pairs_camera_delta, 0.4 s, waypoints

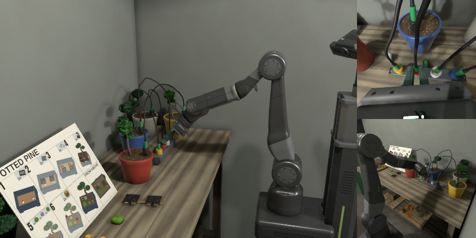R -63 97 1662, -69 66 29, 10 -32 94, 12. Base. Camera 692, -1 -95 -32

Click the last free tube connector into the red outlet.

position x=+0 y=+0 z=+0 rotation rx=+0.0 ry=+0.0 rz=+0.0 grip=+15 | base forward=+0 left=+0 turn_left=+0.0
